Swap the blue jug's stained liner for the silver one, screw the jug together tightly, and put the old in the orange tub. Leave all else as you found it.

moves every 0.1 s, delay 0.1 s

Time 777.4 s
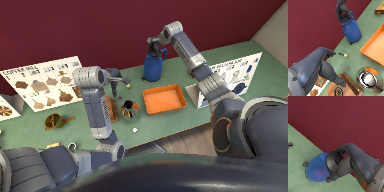C563 R511633396499600502459498591096t515489624i521604624m504604625r488605622l472603603e565602309 L460624326500600499490499400096t515512623i521394624m504394625r487393622l472396602e461629250 E490562

hold
hold
R499499499
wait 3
R500499498t500508501i500488501m500492500r500492500l500495502
Rt500512501i500485501m500488500r500488500l500493504
Rt500513500i500487500m500488500r500488500
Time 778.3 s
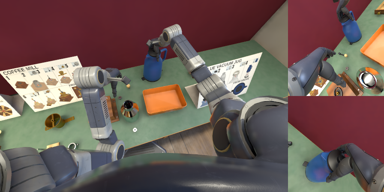C563 R511635396499600502459498591095t515491624i521601625m504603625r488603622l472602604e565603308 L460624326500600499490499400096t515512623i521394624m504394625r487393622l472396602e461629250 E490562

Rt500510500i500502500m500488500r500488500l501494503
Rt500504501i500495501m500499500r500495500l501493503
Rt501519501i499486501m500495500
Rt501534498i499477500m500491499r500496500
Rt502538497i499476500m500489499r500495500
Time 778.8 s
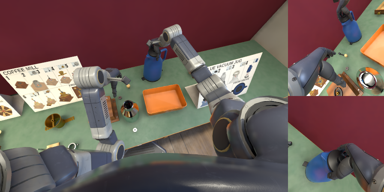C563 R511635396499600502459498591078t515501625i521595625m504594625r487589622l473591609e565603308 L460624326500600499490499400096t515512623i521394624m504394625r487393622l472396602e461629249 E490562

R499495497t502538496i499475499m501487499l500499500
R499487495r501495500e503494504
R497485488
R494487479
R494498477
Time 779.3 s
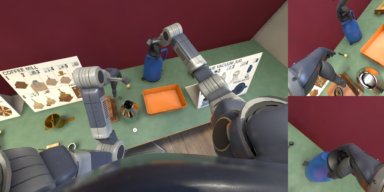C563 R510633393499600502459498591076t516502625i522594625m504593625r487587622l473589609e566602307 L460624326500600499490499400096t515512623i521394624m504394625r487393622l472396602e461629249 E490562

R496503485
R497504494
R499501498
R500499499t499538495
hold
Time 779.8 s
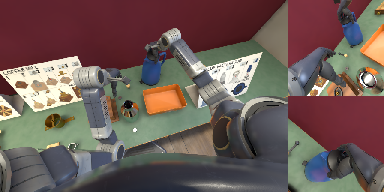C563 R508635387499600502459498591076t517502625i522594625m504593625r488587622l473589609e567606304 L460624326500600499490499400096t515512623i521394624m504394625r487393622l472396602e461629250 E490562

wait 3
R501501499t498538496
R501505499
R501510499
R502515499
R502518499499496499500t496539496r500497500
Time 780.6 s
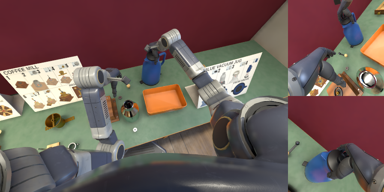C563 R508635388498600502459497591076t517501625i522593625m504593625r488586622l473589609e567607305 L460624326500600499490499400096t515512623i521394624m504394625r487393622l472396602e461629250 E490562

R501520499499492499500t500539496i498477500m500489500
R501522498499488499500
R501522498498484499500t498539496r501500500
R501522498498482499500
R501522497499481499500
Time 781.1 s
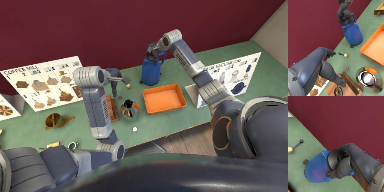C563 R507637389499600502443497582075t526502624i520593625m503592625r487586622l473589609e567605307 L460624327500600500490500400096t515512623i521394624m504394625r487393622l472396602e461629252 E490562

R501522497499481500500t491538496m502491499r500499500
R500521496499481500500
R500522496499480499500
R500522496498479498500
R500522495498479498500
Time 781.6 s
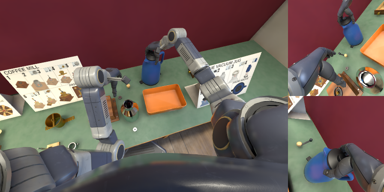C563 R508637389497600503423496564074t533503624i518593625m501591625r487586622l473589609e568603308 L460624327500600500490500400096t515512623i521394624m504394625r487393622l472396602e461629251 E490562

R500523495499479499500
R500523496498480498500
R501523496498480498500
R501523496498480498500
R501523497498483498500r501495500
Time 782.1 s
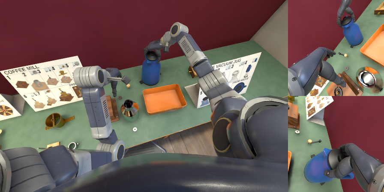C563 R507637389496600502406496535075t528503624i519594625m502592624r487587622l473589609e565598313 L460624327500600500490500400096t515512623i521394624m504394625r487393622l472396602e461629252 E490562

R501524497498489498500
hold
hold
hold
hold
R501513497501500498500t496519500i500488501m501495500r500498500
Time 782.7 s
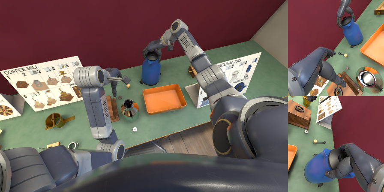C563 R507638389496600502402496519076t526502624i520594625m503592624r488587622l473589609e562595316 L460624327500600500490500400096t515512623i521394624m504394625r487393622l472396602e461629252 E490562

R500503498503501499500t501500500i499500500m500499500r500500501
R499500498502500500500t500498500i500501500m500501500r500501500l500502500
R500500498t500498500i500503500m500503500r500503500l500503499
R500499497t499498500i500504500m500504500r500505499l500504499
R500498497500500501500t496493500i500507500m500507500r500512500l500509496
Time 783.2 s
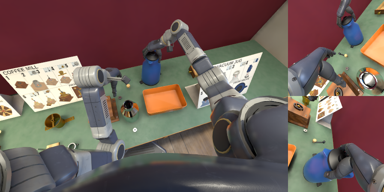C563 R507637387497600505402496520082t527498624i520597625m503595624r487589622l473592608e564597312 L460624326500600499490499400096t515512623i521394624m504394625r487393622l472396602e461629250 E490562

R503496499501500505500t493489499i500510499m501511501r500516500l500512495
R507493502502500510500t492491499i501506499l500510495
R509491509503503515500t493496499r500507499
R508491517503506516500t495500500
R504491525504509515500
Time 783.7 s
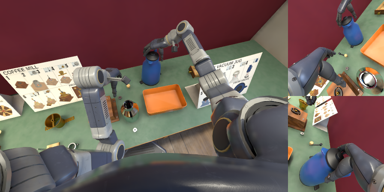C563 R510634391480598508405479523096t518487623i521606624m504606625r487606622l472604602e565599311 L460624326500600499490499400096t515512623i521394624m504394625r487393622l472396602e461629250 E490562

R499491530504511513500
R494492530504512512500t499500500
R486493528504512510500
R472495524503514506500
R458497518502516502500e482504501
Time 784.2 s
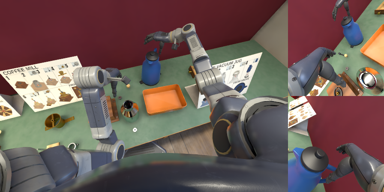C563 R506629408462590521419456540096t515488623i521606624m504606625r487607621l472605602e558598314 L460624326500600499490499400096t515512623i521394624m504394625r487393622l472396602e461629250 E490562

R451499503501517500500e489513493
R449500486501517499500t501503501
R459499468501516500500t502503501
R471499455501515501500t503503501
R488498449501510501500t504502501
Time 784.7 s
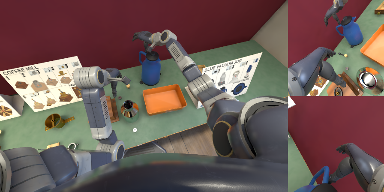C563 R485630406470590532433456560096t513487623i521606624m504606625r487607621l472605602e557606308 L460624326500600499490499400096t515512623i521394624m504394625r487393622l472396602e461629249 E490562

R504498447
R522499453500502500500t504499500
R535500462t504497499
R545500477t502495499
R550500493t501494498
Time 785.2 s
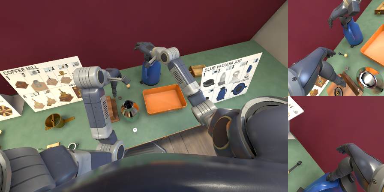C563 R492629381472589536440454566096t517492624i521606624m504606625r487607621l472605602e563622286 L460624326500600499490499400096t515512623i521394624m504394625r487393622l472396602e461629250 E490562

R549500511t498494498e519494498
R544499526t497495498e520486513
R533499539t496496498
R520499547500501500500t495497498
R501498549t497499499
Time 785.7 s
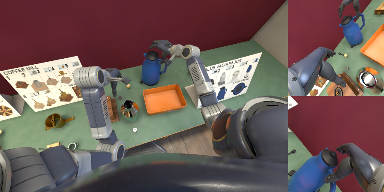C563 R515629390472589535440455566096t519486622i521606624m504606625r487607621l472605602e571619287 L460624326500600499490499400096t515512623i521394624m504394625r487393622l472396602e461629250 E490562

R485498547t497501500
R469498539t495504501
R458498528t498506502
R450498512t497508502
R448498497t501507502e481494510
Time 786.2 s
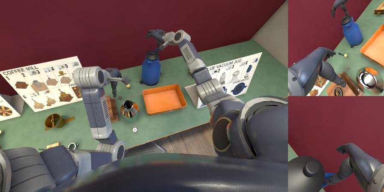C563 R505629413472589535441455567096t514484621i521606624m504606625r487607621l472605602e562605307 L460624326500600499490499400096t515512623i521394624m504394625r487393622l472396602e460629249 E490562

R452498479t501507502
R460498465t505503501
R473499454t507502501
R488500449
R500500455t505500500
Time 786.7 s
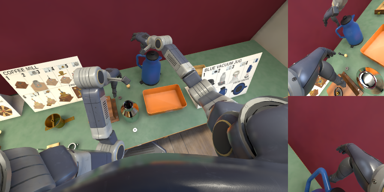C563 R482628398472589536441455566096t515493623i521606624m504606625r487607621l472605602e559613300 L460624326500600499490499400096t515512623i521394624m504394625r487393622l472396602e461629249 E490562

R507499466
R507500480
R503500493
hold
Rt500499500
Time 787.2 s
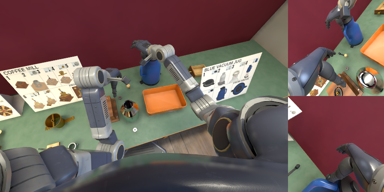C563 R484628386472589536441455567096t518494623i521606624m504606625r487607621l472605602e561619293 L460624326500600499490499400096t515512623i521394624m504394625r487393622l472396602e461629250 E490562

hold
hold
Rt499499500
hold
hold
R498487499497496497500t499502501i500496502m500495500r500495500l500497502
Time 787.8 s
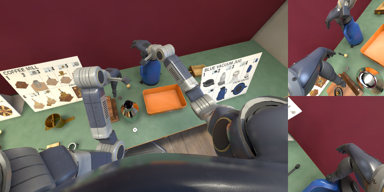C563 R484628386472589536441455567096t518493624i521606624m504606625r487607621l472605602e561619293 L460624326500600499490499400096t515512623i521394624m504394625r487393622l472396602e461629250 E490562

R498476499495493495500t499501500i500498501m500498500r500498500l500498501
R506476496493494493500t498498500
R518484492492496491500t498496500e512480517
R531493491490497490500t499496500l499502499e517482511
R539501492488498488500
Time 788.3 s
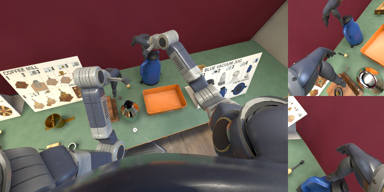C563 R490619384481596522430471565096t515491624i521604625m504604625r487605621l473600604e566608303 L460624326500600499490499400096t515512623i521394624m504394625r487393622l472396602e461629250 E490562

R538506502489496487500t500499500
R531509511490495488500
R520516511492496492500
R510522507496497495500
R504524502
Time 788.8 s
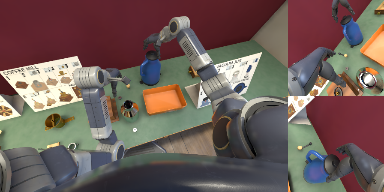C563 R506625386499600505423496564096t515490624i521604625m504604625r487605621l472602604e568601308 L460624326500600499490499400096t515512623i521394624m504394625r487393622l472396602e461629250 E490562

R501522499500500499500
R500514498
hold
hold
R500500499
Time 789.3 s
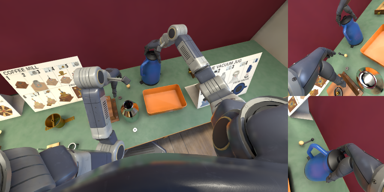C563 R508634387501600503422499563096t515489624i521605625m504604625r487605621l472602604e568603307 L460624326500600499490499400096t515512623i521394624m504394625r487393622l472396602e461629250 E490562

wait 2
Rt500507501m500496500r500495500l500497502 Lt500496501i500504501m500504500r500504500l500503502
Rt500514501i499500500m500488500r500487500l500490505 Lm500505500r500505500
Rt500513500m500488500r500487500 Li500506501m500505500r500505500l500503502
Rt499510500m500488500r500487500l501491503 Lt500495500i500505500m500505500r500505500l500504502
Rt500504500i500496501m500499500r500502500l501500500 Lt500494501i500502500m500501500r500504500
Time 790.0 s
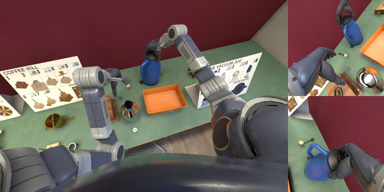C563 R508634387501600503422499563085t515501624i521605624m504596625r487592621l472593608e568603307 L460624326500600499490499400093t515508624i521401626m504399625r488399622l472399604e461629250 E490562

Rt500519501i500488503m500495500l500505498 Lt500483502i500507501m500504500
Rt501534498i500482504m500491500 Lt500495501i500503500m500502500
Rt502538496i500483503m501488499 Lt500490501i500506501m500504500
R499498499t502539494i500481503m501485499r500494501l500501500 Lt500508498i500496499m499500500
R499491499i499481503l500499501 Lm500499500
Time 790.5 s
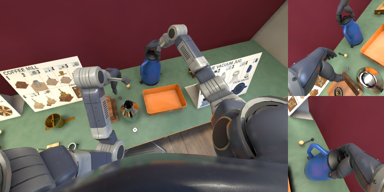C563 R508634387501600503422499563079t515504625i521600626m504596625r487594622l472596607e567603307 L460624326500600499490499400075t515495626i521407626m504404625r488402622l472402606e461629250 E490562

R499481499i499483503 Lm500499500
R499473499m500485499r500499500 Lt500503500i500499500
R499467498500501500500e504485509
R499459498500502500500e504480512
R500452499500503500500e502476514
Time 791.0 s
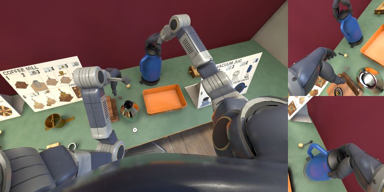C563 R508622387501600503423499564079t515504625i521601626m503596625r487591622l473592608e568599309 L460624326500600499490499400086t515504624i521403625m504403625r488402622l472402606e461629249 E490562

R499449499500504500500
R499448499500504500500
R502448500500503500500
R506449502500504500500
R516455506500505500500
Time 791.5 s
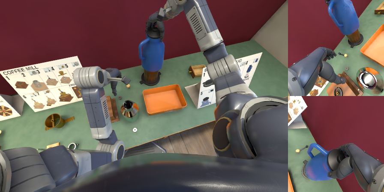C563 R509594387502600503427499569079t515504625i521601626m503596625r487591622l473592608e569585317 L460624326500600499490499400086t515503625i521403625m504403625r488402622l472402606e461629249 E490562

R528464511500506500500e507474505 L501500500
R538477516500506500500e512480500 L507500508
R544488518500506500500e512486498 L516500518501502500500
R546495519500505500500e511491496 L524501528501503500500
R546498520501505500500e509490498 L528501535501503500500
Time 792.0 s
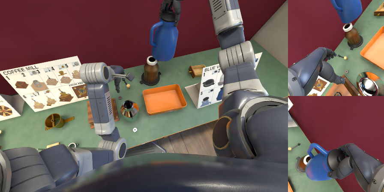C563 R528581396502600502435499576079t515504625i521601626m503596625r487591622l473593608e573573319 L465624332500600500488500401086t515503625i521403625m504403625r488402622l472402606e463628252 E490562

R544501520501506500500e508490498 L530501538501504500500
R543505518500506500500 L531501538501504500500
R538516515500506500500 L530501537502504500500
R531529512501506499500 L530501537502504499500
R519540507501506499500 L531501538502504499500
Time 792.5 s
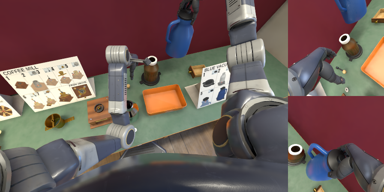C563 R551587406501600502444499583079t515504625i521601626m503596625r487591622l473593608e577570317 L482626353500600500481500402086t515503625i521403625m504403625r488402622l472402606e471620264 E490562

R509545503500505500500 L530501538502503499500e513477524
R502547500500504500500 L530501538502503499500e512475524
R500548498501503500500 L530501538502504499500
R499548498501503500500t503539494i498483503m501485499 L530500537502504500500
R498547498500504500500e496521492 L528500534502503499500
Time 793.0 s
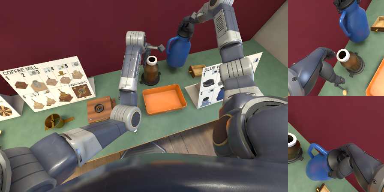C563 R555617408502600503452499588079t515504625i521601626m503596625r487591622l473593608e577587311 L501627378500600502473502404086t515503625i521403625m504403625r488402622l472402606e477603280 E490562

R498543498500503499500e496517493 L522500526502503499500
R499537497500503500500e495515495 L514500518
R498527497e494511497 L506499508
R498517498501501500500e495506499
R499511498 L499499498
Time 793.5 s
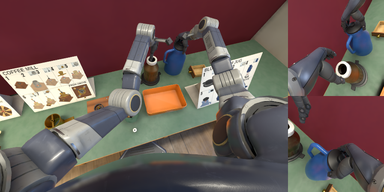C563 R555636408502600502456499590079t516504625i520601626m503596625r487591622l473593608e576595308 L508627386501600503470503405086t515503625i521403625m504403625r488402622l472402606e477594287 E490562

R499508498t501538494
R499504498
hold
hold
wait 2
L499507498
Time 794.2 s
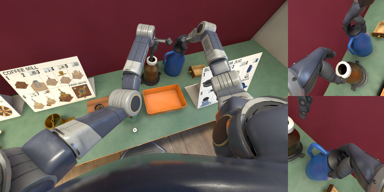C563 R555639408502600503456499590079t516504625i520601625m503596625r487591622l473593608e575596308 L508627387501600503470503405086t515503625i521403625m504403625r488402622l472402606e477594287 E490562

L498515498
L497520498
Rt500538494i500484503 L498521498
L498519498
L498515498
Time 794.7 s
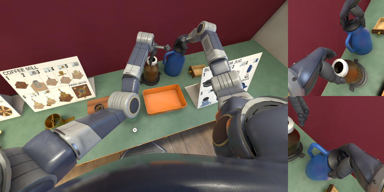C563 R555639408502600503456499590079t516504625i521601626m503596625r487591622l473593608e575596308 L508637387501600503470503405086t515503625i521403625m504403625r488402622l472402606e476596286 E490562

L499507498
hold
hold
L499499498
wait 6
L499498498
hold
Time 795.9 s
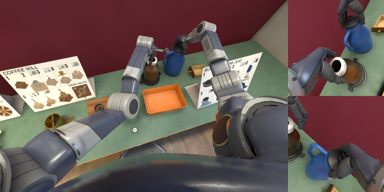C563 R555639408502600503456499590079t515504625i521601626m503596625r487591622l473593608e575596308 L508640387501600503470503405086t515503625i521403625m504403625r488402622l472402606e475598286 E490562

hold
hold
Lt500493500i500508500m500508500r500508500l501504502
Lt500489500i500512500m500512500r500512500l501507503
Lt500490500i500511500m500512500r500512500l500508503
Lt500490500i500509500m500506500r500510500l500511502
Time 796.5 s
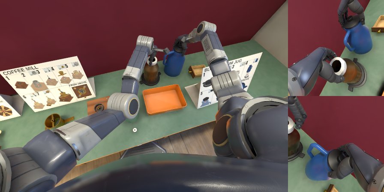C563 R555639408502600503456499590079t515504625i521601626m503596625r487591622l473593608e575596308 L508640387501600503470503405065t515494625i521414626m504414625r488413622l473408608e476598286 E490562

Lt500502500i500499500m500505500r500505500l500507501
Ri499485503m502484500 Lt500498500i500501500m500501500r500504500l500505500
Lt500491500i500504500m500502500
Lt501482499i500509499m500503499r500501500
L499495499m500504499
L499487499t501483498i500510499m500507499r500502500l500502500
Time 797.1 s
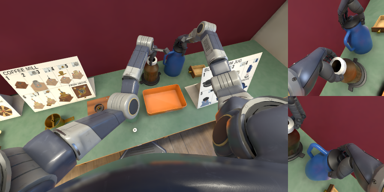C563 R555639408502600503456499590080t515504625i521602625m504596626r487591622l473593608e575596308 L508640387501600503470503405062t515492625i521415625m504415625r488419622l472417609e476598286 E490562

L496478497i499511499m500508499l500503500
L490474495500501500500i499511500r500502500
L480476491t500483499
L468481487500501500500
L460492483500502500500e493517491
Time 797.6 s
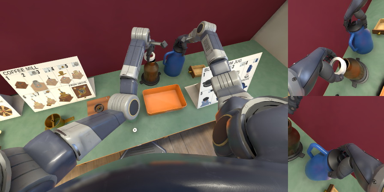C563 R555639408502600503456499590080t515504625i521602625m504596626r487591622l473593608e575596308 L502628384501600503469504405061t516492624i521415625m503416625r488421622l472420609e476598285 E490562

L456506482500502500500e490520489
L457519483499502500500e486522488
L459528484499502500500e484522488
L462533485500502500500
Rt502538494i498485503m501484499r501498500 L465536486500502500500
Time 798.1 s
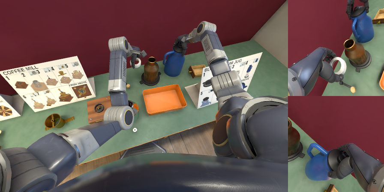C563 R555639408502600503456499590080t515504625i521602625m504596626r487591622l473593608e575596308 L479636376502600503466504406061t516492624i521416625m503416625r488421622l472420609e470610278 E490562

L466537486500502500500
L466536486500502500500
L466536486499502500500
L466537486
L467537486500502500500
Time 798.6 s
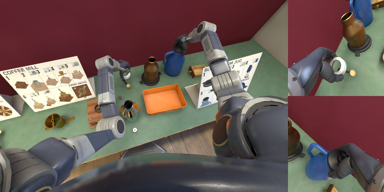C563 R555639408502600503456499590080t515504625i521602625m504596626r488591622l473593608e575596308 L460657369502600503462503407061t516492624i521416625m503416625r488421622l472420609e461620270 E490562

L467537486
L466536486500502500500
L467536487e490504496
L473532489501501500500t499482498m501507499e493502499
L482527492
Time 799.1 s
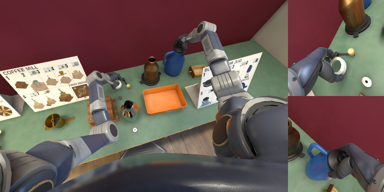C563 R556639408502600503456499590080t515504625i521602625m504596626r488591622l473593608e576596308 L442679361502600503459504409061t515492624i521416625m503416625r488421622l472420609e453625265 E490562

L490520495
L497514497
L499508499500500501500
L500502499
hold
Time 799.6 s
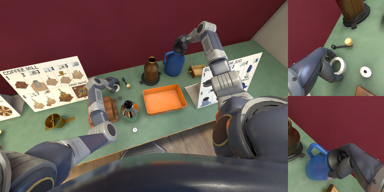C563 R555639408502600503456499590080t515504625i521602625m504596626r488591622l473593608e576596308 L439686360501600503459503409061t514492624i521416625m504415625r488421622l472420609e451626265 E490562

hold
Rt503538494i499486503m500484499r500498500
hold
hold
Lt501482499
hold
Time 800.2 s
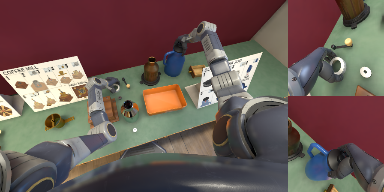C563 R556639408502600503456499590080t516504625i520602625m503596626r487591622l473593608e575596308 L439686360501600503459503409061t515492624i521416625m504416625r488421622l472420609e451626264 E490562

L500500499
hold
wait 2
L500500499t501491500i500505500m500503500
Lt499500500i500501500m500501500
Lt500501500i500498500m500498500r500498500l500498500
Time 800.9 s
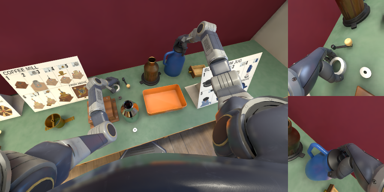C563 R556639408502600503456499590080t516504625i520602625m503596626r487591622l473593608e575596308 L439687361501600503459503409062t515492624i521415625m504415625r488421622l472420609e451626265 E490562

L499497499t500502500i500497500m500497500r500497500l500497500
L500486499t500503500i500496500m500496500r500495500l500496500
L503474501t500507500i500493500m500493500r500488500l500489499
L513465504t500507500i500492500m500492500r500486500l500487497
Rt501538494i500486503m502484499r500499500 L522460507500499499500
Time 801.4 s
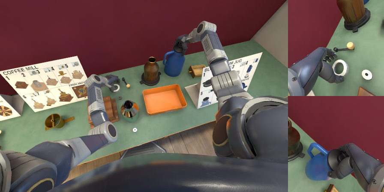C563 R556639408502600502456499590080t516504625i520602625m503596625r487591622l473593608e576596308 L441679361501600503459503409075t515499625i521409626m504409625r488412622l472410609e452626264 E490562

L526458509500498500500l500496498
L527458509500498500500
L528458509500498500500
L528457510500498500500e516487516
L528457510e517484517
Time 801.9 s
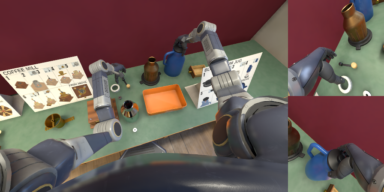C563 R555639408502600503456499590079t516504625i521602625m504596625r487591622l473593608e575596308 L456656367501600503462504408082t515502624i521405626m504405625r488405622l473407608e457623267 E490562

L529459510500498499500
L532462511
L535465512500498500500
L539471514500498500500
L542477515500498500500
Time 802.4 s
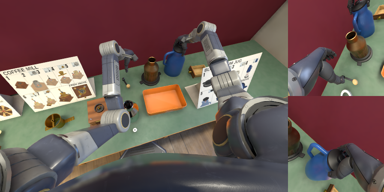C563 R555639408502600503456499590079t516504625i521602625m504596625r487591622l473593608e575596308 L474635374501600503466504406082t515502624i521405626m504405625r488405622l473407608e466614276 E490562

L544484516500498500500
L546489516
L546494516501498500500
L543498515
L535499511501499499500
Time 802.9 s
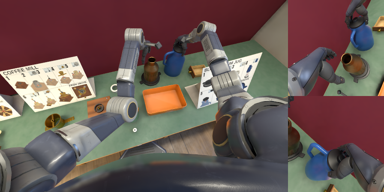C563 R555639408502600503456499590079t516504625i521602625m504596625r487591622l473593608e575596308 L499629384501600503469503405082t515502624i521405626m504405625r488405622l473407608e474602284 E490562

L524499507501499499500
L511499503
hold
hold
hold
